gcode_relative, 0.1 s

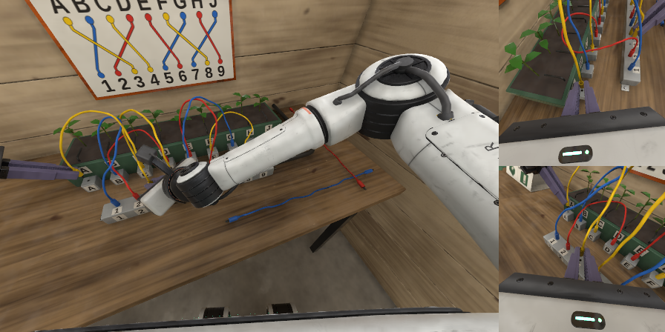R 428 249 88, 44 70 -57, 85 -53 0, 11. L 482 502 86, 44 -56 -71, -79 -62 0, 12. Base. Camera 149 -3 463, 67 -3 -74, -5 -100 0

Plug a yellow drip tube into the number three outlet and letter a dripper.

T1 G91 G1 X-0.2 Y0.3 Z-0.6 A0.0 B0.0 C0.0 S0.2
T2 G91 G1 X0.1 Y-0.2 Z-0.6 A0.0 B0.0 C0.0 S0.2
